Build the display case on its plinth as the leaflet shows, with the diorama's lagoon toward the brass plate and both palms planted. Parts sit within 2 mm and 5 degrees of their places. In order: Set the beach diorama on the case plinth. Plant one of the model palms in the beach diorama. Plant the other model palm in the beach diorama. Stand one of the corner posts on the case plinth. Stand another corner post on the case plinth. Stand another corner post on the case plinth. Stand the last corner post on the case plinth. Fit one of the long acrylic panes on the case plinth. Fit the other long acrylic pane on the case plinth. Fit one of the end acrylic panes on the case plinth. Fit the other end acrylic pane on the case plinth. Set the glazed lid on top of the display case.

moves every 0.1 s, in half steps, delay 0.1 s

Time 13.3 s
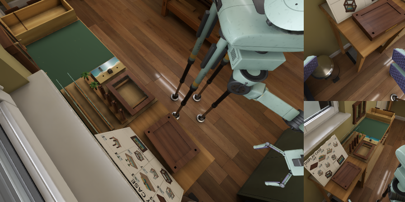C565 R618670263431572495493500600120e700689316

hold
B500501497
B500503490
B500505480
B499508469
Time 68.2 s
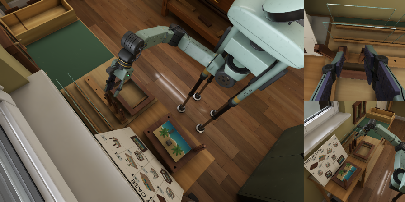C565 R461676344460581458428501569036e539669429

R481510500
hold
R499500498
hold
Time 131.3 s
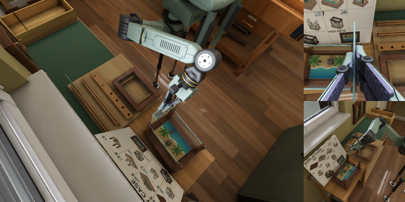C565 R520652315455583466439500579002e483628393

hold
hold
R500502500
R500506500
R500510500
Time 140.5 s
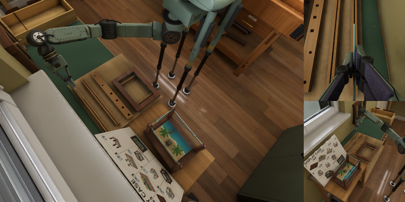C565 R405694361542576451424500435002e446678442

R542448474500514500500e500490527
R565456460500520500500
R584458449500526500500
R595460444499528498500
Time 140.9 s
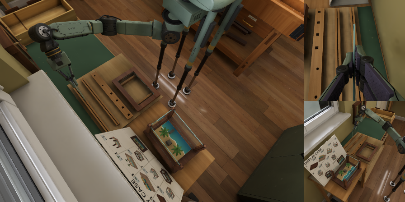C565 R413683356537577448419500441002e446675446

R593460444497528499500
R593460442497530499500
R593460444499530498500
R593460444499528498500
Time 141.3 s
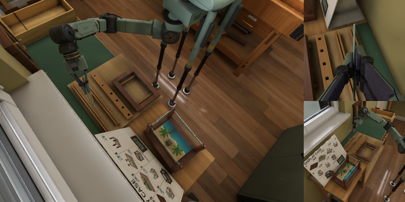C565 R435674342524577441407500463002e446675451

R593460442500528500500
R593462442500530500500
R591462445497530499500e506450467
R593462444497530499500e509446457
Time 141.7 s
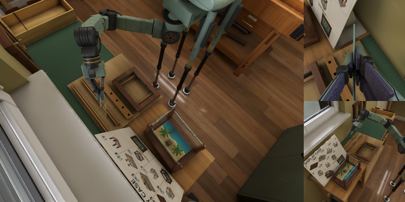C565 R455666330511577437401500483002e447666447

R595462444500528500500
R591464445500528500500
R593466444500530500500
R593468444497530499500e535432428
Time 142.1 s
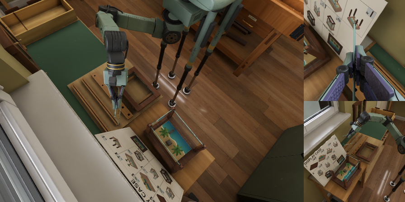C565 R474658318497577436400500504002e450652436

R595470444497530499500e539454407
R595476444500530500500e544476389
R595480444500530500500e552492376
R597484441500530500500e563492378
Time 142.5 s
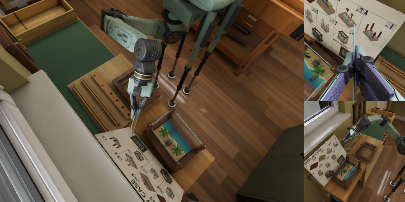C565 R492653308485577438403500523002e458642417

R597488443498530501500e579472394
R599492443498532501500e591464405
R599494443498532501500e601484398
R597498443500530500500e607494402
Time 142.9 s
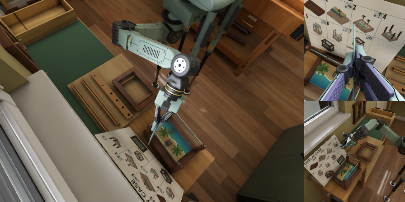C565 R515650294469577444412500547002e475637393

R597504443500530500500e618490415
R601504442498530501500e630488426
R599506443498530501500e639496436
R597506443498530501500e652504442
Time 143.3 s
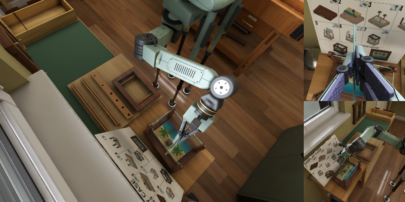C565 R533651283459577451423499564002e499635375

R588508448498526501500
R567506461498520501500
R544504473498512501500
R522502484498506501500
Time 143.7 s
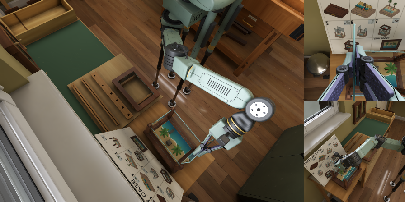C565 R552652272449577461438499579002e531637365

hold
hold
hold
R500500500
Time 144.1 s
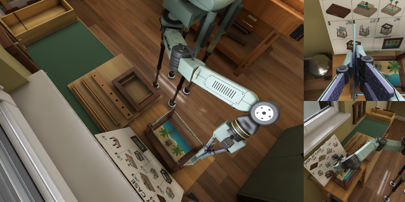C565 R554652271449576461439500579002e537638364

hold
R500502500
R500506500
R500508500
R500510500
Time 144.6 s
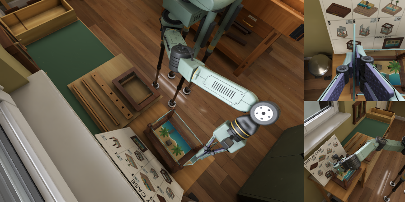C565 R554653271449576461439500579002e537638364

R500512500
R500512500
R501512502
R501512502
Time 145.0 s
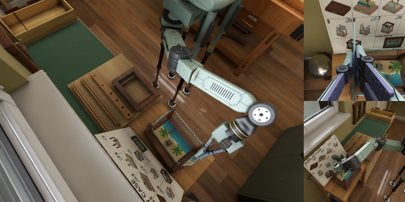C565 R554655271449576461439500579002e535639364

R500512500
R500512500
R500512500
R500512500
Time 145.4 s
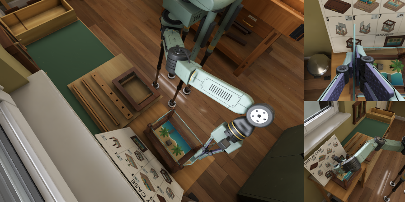C565 R554658271449576461439500579002e534640363

R500510500
hold
hold
hold
R500522500
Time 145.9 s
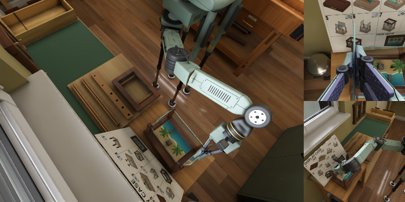C565 R554660271449576461439500579002e533641363

R500546500
R500570500
R500580500
R500586500
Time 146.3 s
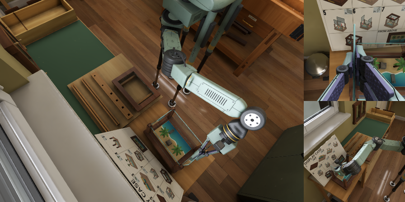C565 R554666271449576461439500579002e529644362

R500586500
R500570500
R500550500
R500532500
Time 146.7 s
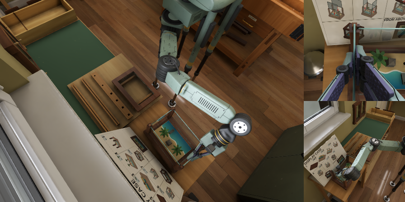C565 R554684271448576461439500579002e524651360

R501520502
R500508500
R500504500
hold
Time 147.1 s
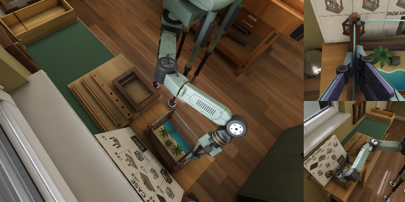C565 R554690271449576461439500579002e523654359

hold
R500500500
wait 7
R500500500500500500540
hold
hold
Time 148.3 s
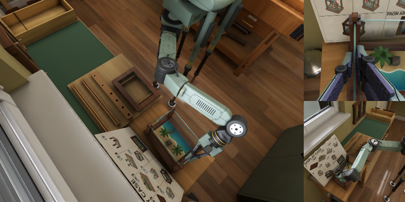C565 R554690271449576461439500579009e523654359

hold
hold
hold
hold
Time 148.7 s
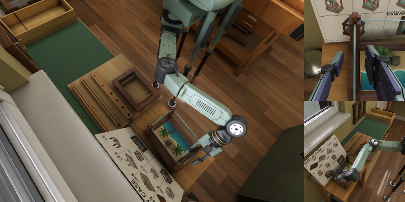C565 R554690271449576461439500579044e523654359

hold
R500494500
R500468500
R500442500
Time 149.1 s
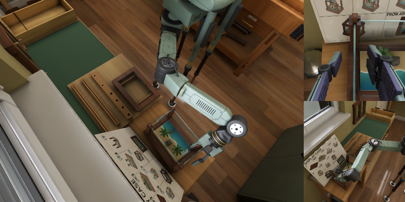C565 R554689271449576461439500579046e523653359

R497432505500498500500
R492436513502494499500
R473448534506484498500
R457460556508474498500
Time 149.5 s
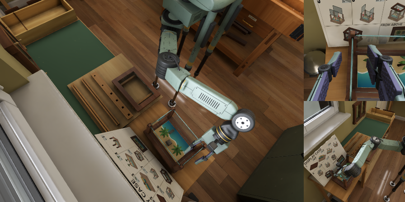C565 R553677272450577460438500578046e523647361

R443470569510468497500
R440474574511466496500
R443482575511464496500
R443486575512464498500
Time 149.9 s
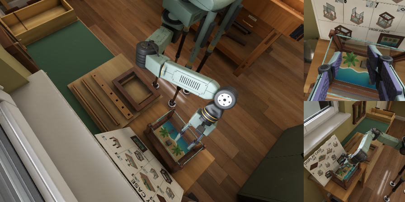C565 R542669287462581455420497560046e501642370

R441494576512466498500e404512561
R441500576513466500500e408522561
R443510575513464500500
R443518575513464500500
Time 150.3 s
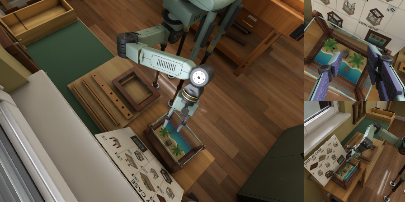C565 R531667302473584452409494541046e480644384

R441530576513464502500
R443538575513466502500
R442548574513466502500e436536586
R441552576512466505500e439530598
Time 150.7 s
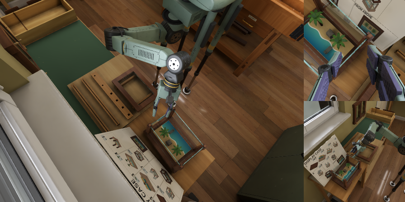C565 R518674319485588454401490512046e464651399

R439550579512464505500
R441546578512464505500
R443540575510464505500
R441538576511464507500
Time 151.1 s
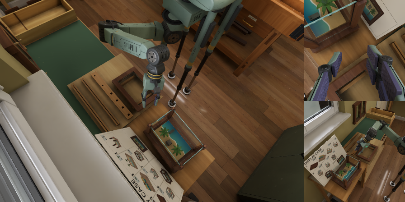C565 R505684335493591458402486486046e452660419

R441532578511466507500
R441528576509466508500
R443524575509464508500
R443522575509464510500e495522602
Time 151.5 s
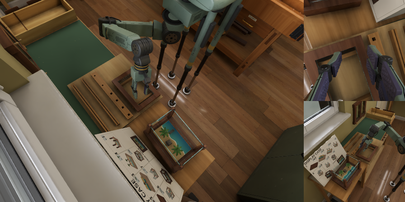C565 R493690351499593462410483461046e447671439

R444520573508466510500e504514596
R448516565505470509500e507524580
R462512550504476505500e507522559
R474508531504486505500e507498546
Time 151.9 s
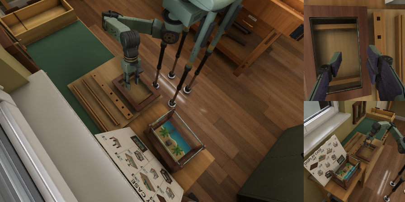C565 R482694366502594466423480440046e447677458

R488504514503492503500e505482528
R496500506e503480516
Re501486510
hold
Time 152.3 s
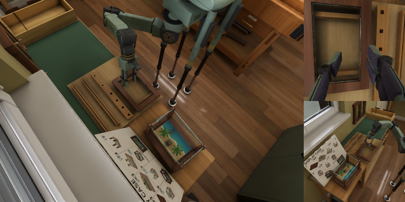C565 R480695369502595467426479436046e448675465

R500500500
hold
B498500500
B489498500
B474494500
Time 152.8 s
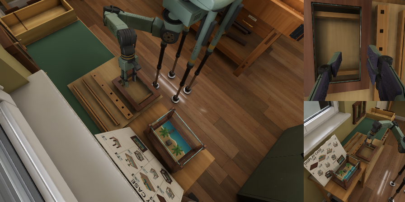C565 R480695369502595468426479436046e449674466

B460490500
B454489500
B456490500
B468493500
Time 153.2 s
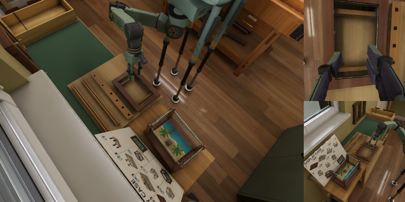C565 R489695381502595468426479436046e457674477

B484497500
hold
hold
hold
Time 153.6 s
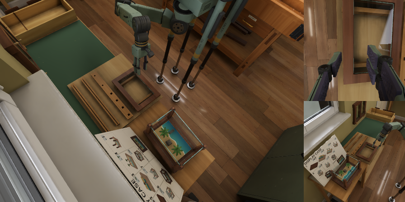C565 R495694389501594467426479436046e463674485

hold
hold
hold
R508512493504502507500
